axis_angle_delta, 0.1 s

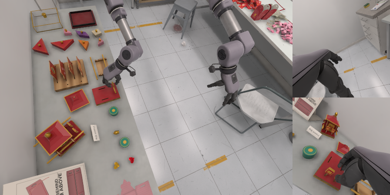R 216 -410 894, 1 -3 -100, -25 -97 2, 21, tips 15 29 124, 22 65 126, 5 65 125, -12 42 60, -27 37 58. L 609 -15 1001, 0 0 -100, -100 0 0, 96, tips 15 12 123, 26 -105 124, 5 -106 125, -16 -106 122, -40 -102 103. Base. Camera 609 -538 1570, -29 32 -90, 58 81 10

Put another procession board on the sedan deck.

right position: 2.0 -0.6 0.6; rotation: 0.59 0.20 0.78 2.5; gripper: 2.2; thumb: 0.0 0.0 0.0; index: 0.0 0.0 0.0; middle: 0.0 0.1 0.0; ring: 0.0 -0.1 0.4; little: 0.0 0.0 0.1
left position: 0.0 0.0 0.0
